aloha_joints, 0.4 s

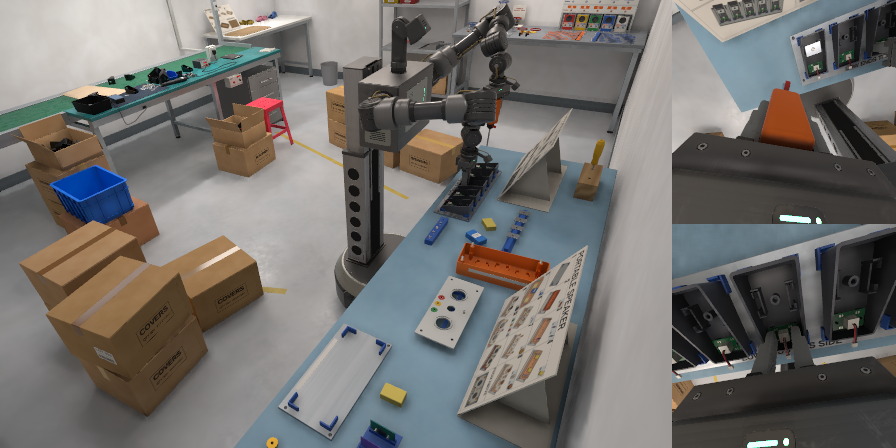R joints 102 -1 -115 118 -63 -1 27, 379 -31 36, 1 -1 -100, -2 -100 1, 21. L joints 132 37 -110 134 -71 28 152, 390 236 245, 0 0 -100, -55 -83 0, 42. Torso joints 679. Base. Camera 765 -1593 931, -46 68 -57, 85 52 -6
[2.312, 0.647, -1.920, 2.341, -1.242, 0.497, 2.661, 0.38, 1.784, -0.014, -2.009, 2.066, -1.092, -0.016, 0.479, 0.19, 0.679, 0.000, 0.000, 0.000]

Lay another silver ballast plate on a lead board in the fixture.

[2.314, 0.648, -1.919, 2.343, -1.242, 0.499, 2.663, 0.29, 1.853, 0.001, -1.972, 2.096, -1.096, 0.048, 0.500, 0.19, 0.679, 0.000, 0.000, 0.000]
